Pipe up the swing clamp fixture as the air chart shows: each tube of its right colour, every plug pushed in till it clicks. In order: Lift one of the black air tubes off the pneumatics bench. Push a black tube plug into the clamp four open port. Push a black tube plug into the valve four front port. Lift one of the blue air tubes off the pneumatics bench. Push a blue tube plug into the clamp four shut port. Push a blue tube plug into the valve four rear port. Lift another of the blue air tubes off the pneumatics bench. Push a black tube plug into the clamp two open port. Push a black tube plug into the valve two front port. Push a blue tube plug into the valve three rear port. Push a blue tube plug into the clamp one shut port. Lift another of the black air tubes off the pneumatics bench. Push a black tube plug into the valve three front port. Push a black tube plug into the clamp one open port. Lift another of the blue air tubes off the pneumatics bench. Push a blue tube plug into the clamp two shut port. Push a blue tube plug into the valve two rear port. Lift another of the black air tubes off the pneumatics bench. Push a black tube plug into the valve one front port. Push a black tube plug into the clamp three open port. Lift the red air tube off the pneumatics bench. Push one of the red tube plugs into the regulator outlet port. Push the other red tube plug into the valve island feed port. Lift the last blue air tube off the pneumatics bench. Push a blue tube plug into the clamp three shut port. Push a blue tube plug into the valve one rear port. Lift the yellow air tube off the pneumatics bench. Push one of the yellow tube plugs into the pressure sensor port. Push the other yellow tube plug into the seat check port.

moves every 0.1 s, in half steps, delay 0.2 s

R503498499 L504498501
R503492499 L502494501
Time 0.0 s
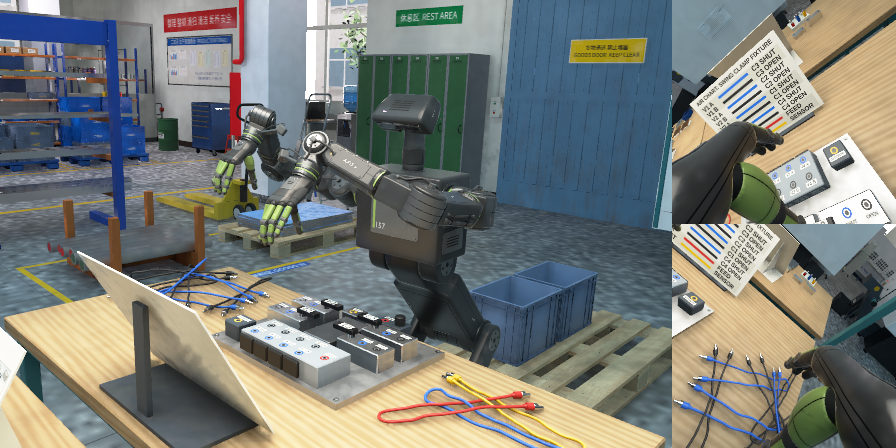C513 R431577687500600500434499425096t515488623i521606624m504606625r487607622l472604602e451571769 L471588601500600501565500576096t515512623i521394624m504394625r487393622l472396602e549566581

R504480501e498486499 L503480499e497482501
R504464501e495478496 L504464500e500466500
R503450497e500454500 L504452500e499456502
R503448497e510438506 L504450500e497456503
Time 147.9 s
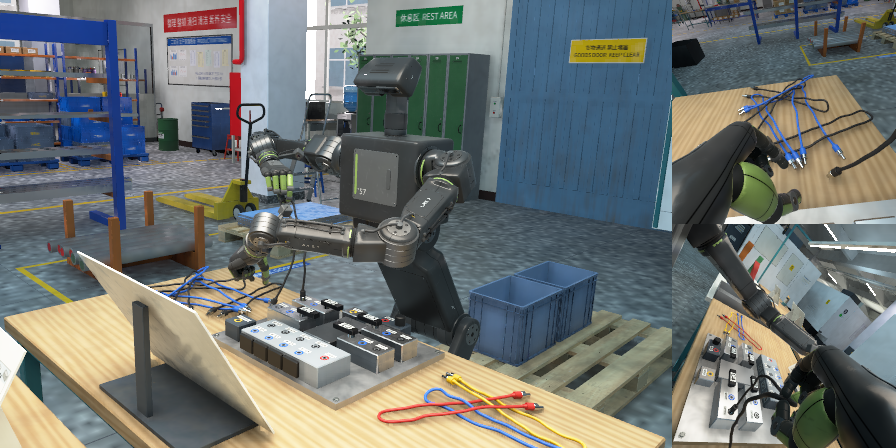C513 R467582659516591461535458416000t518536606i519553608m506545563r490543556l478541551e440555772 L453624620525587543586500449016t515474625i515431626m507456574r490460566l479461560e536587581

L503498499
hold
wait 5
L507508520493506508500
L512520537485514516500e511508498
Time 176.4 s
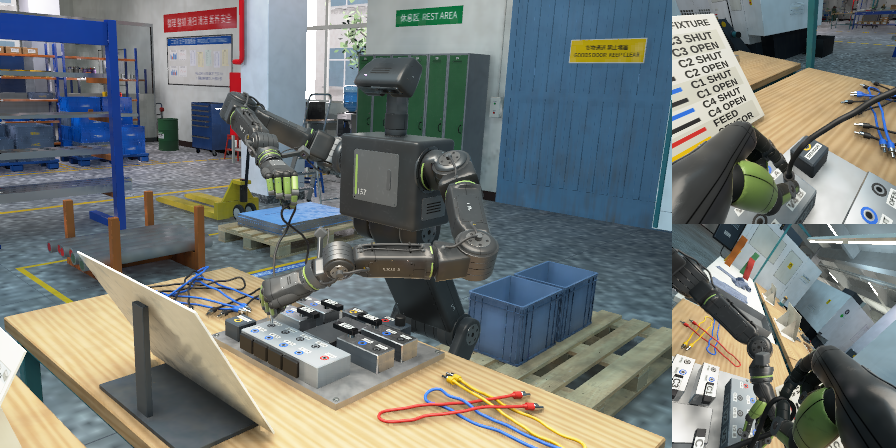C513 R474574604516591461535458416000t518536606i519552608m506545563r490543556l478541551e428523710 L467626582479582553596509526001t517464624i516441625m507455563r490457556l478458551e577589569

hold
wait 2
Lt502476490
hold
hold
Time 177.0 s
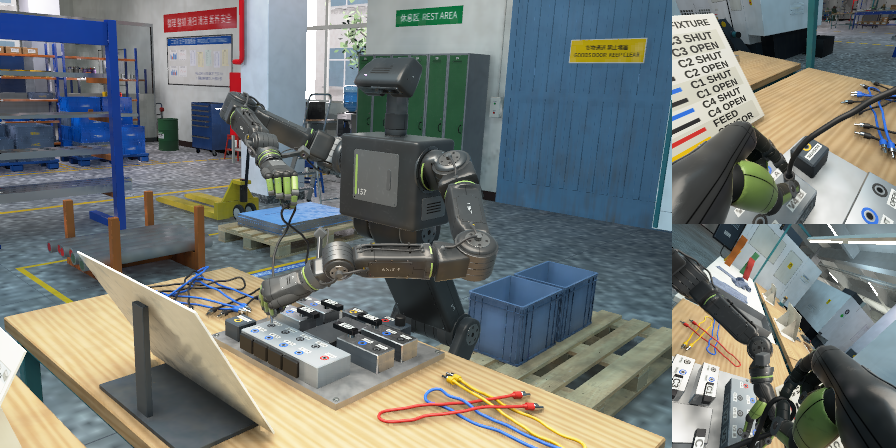C513 R474574604516591461535458416000t518536606i519552608m506545563r490543556l478541551e428523710 L467626582479582553596509526001t517464624i516441625m507455563r490457556l478458551e577589569

hold
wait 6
Lt501476490
hold
hold
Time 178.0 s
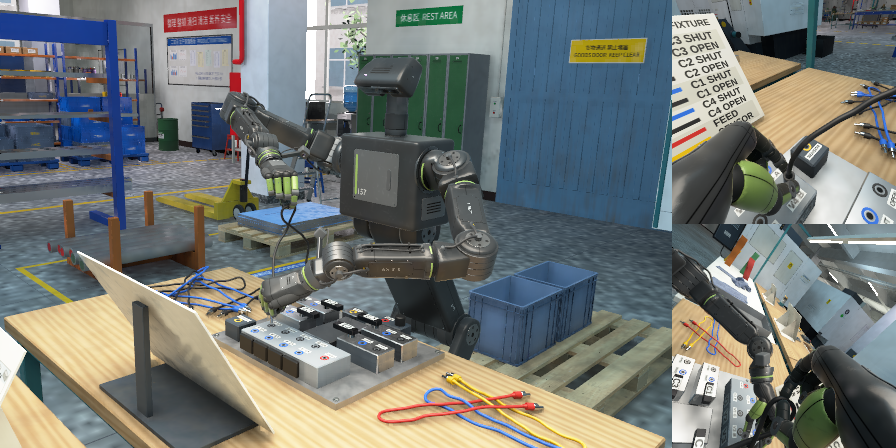C513 R474574604516591461535458416000t518536606i519552608m506545563r490543556l478541551e428523710 L467626582479582553596509526001t517464624i516441625m507455563r490457556l478458551e577589569

hold
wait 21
Lt501476490
hold
hold
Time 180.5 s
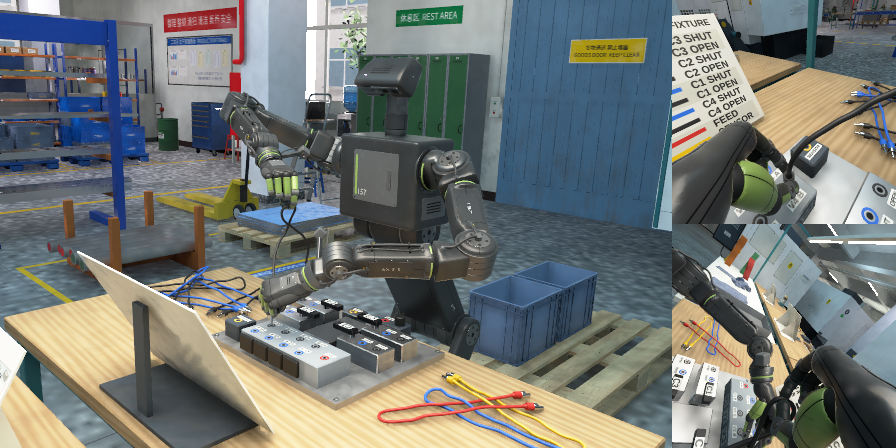C513 R474574604516591461535458416000t518536606i519552608m506545563r490543556l478541551e428523710 L467626582479582553596509526001t516464624i516441625m507455563r490457556l478458551e577589569

hold
hold
hold
hold
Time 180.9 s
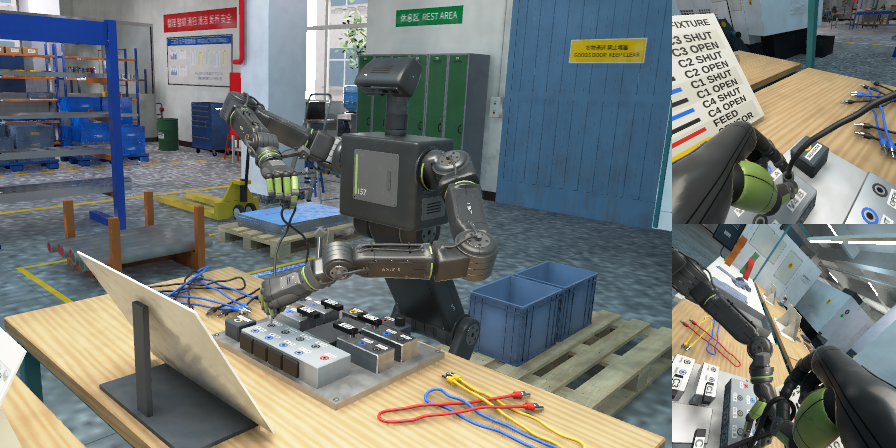C513 R474574604516591461535458416000t518536606i519552608m506545563r490543556l478541551e428523710 L467626582479582553596509526001t515464624i516441625m507455563r490457556l478458551e577589569

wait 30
Lt504476490
hold
hold
hold
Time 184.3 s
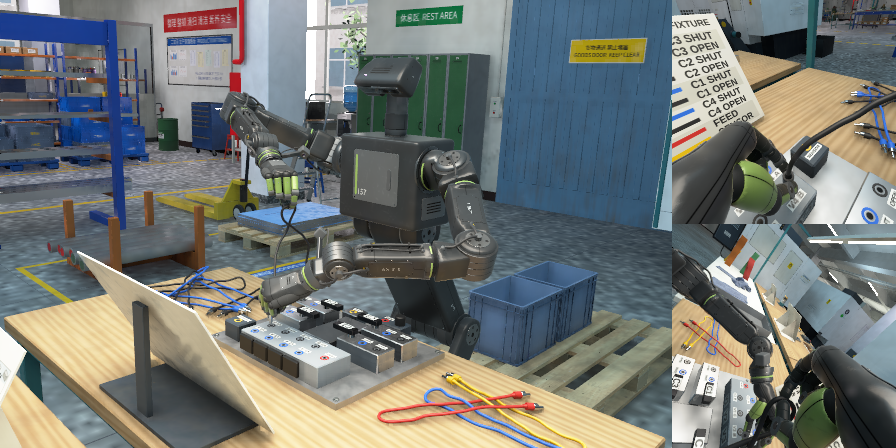C513 R474574604516591461535458416000t518536606i519552608m506545563r490543556l478541551e428523710 L467626582479582553596509526001t515464624i516441625m507455563r490457556l478458551e577589569

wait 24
L501500503
L501504503
L499504502
L499504502
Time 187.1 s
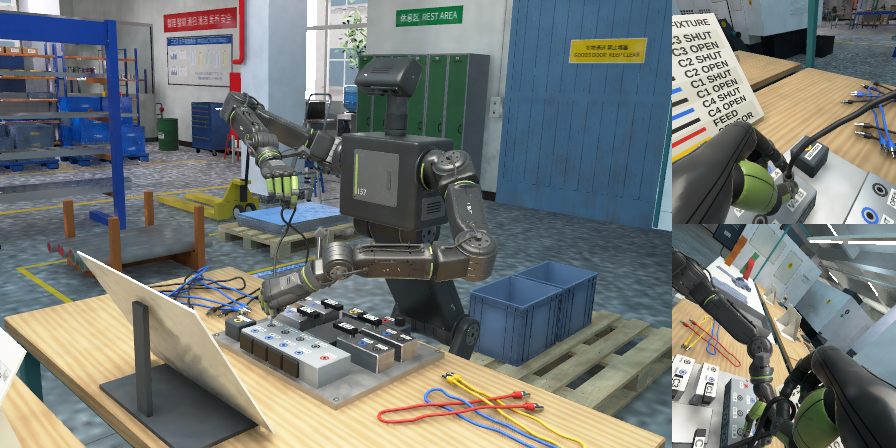C513 R474574604516591461535458416000t518536606i519552608m506545563r490543556l478541551e428523710 L467627582479582553596509526001t515464624i516441625m507455563r490457556l478458551e577589570

L501508503
L501512503
L504512501
hold
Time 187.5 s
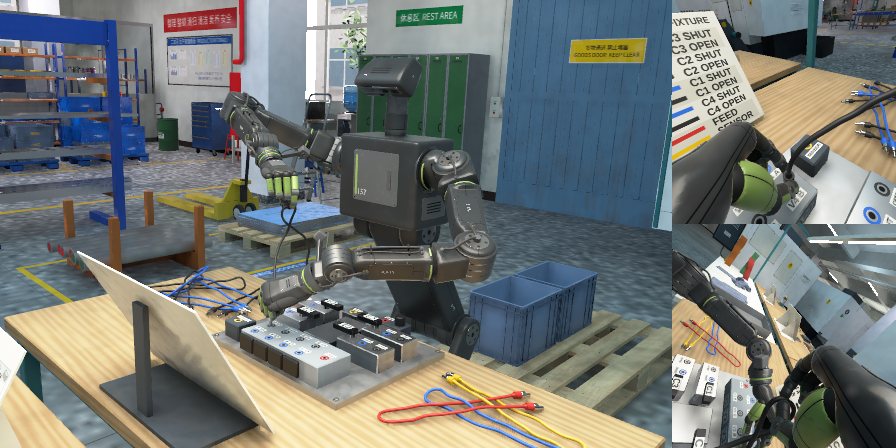C513 R474574604516591461535458416000t518536606i519552608m506545563r490543556l478541551e428523710 L467628582478582553596509526001t516464624i516441625m507455563r490457556l478458551e576590570

hold
hold
hold
L502502505
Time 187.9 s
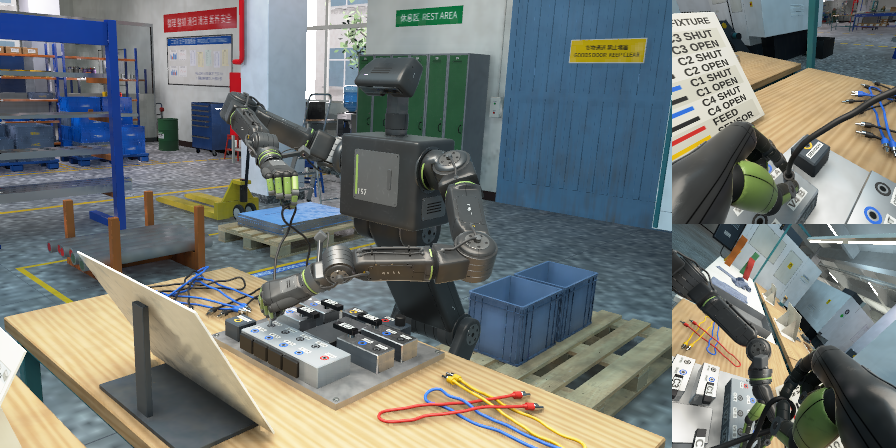C513 R474574604516591461535458416000t518536606i519552608m506545563r490543556l478541551e428523710 L467628582478582553596509526001t517464624i516441625m507455563r490457556l478458551e576590570

L503496503
L504496501
L506496502
L506498502
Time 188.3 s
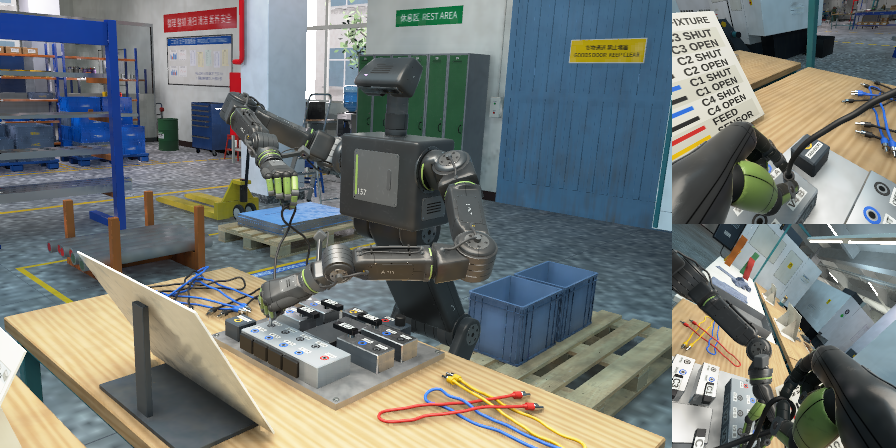C513 R474575604516591461535458416000t518536606i519552608m506545563r490543556l478541551e428523710 L467628582479582553596509526001t516464624i516440625m507455563r490457556l478458551e576590570

L504500501
L501506503
L499510502
L501508503
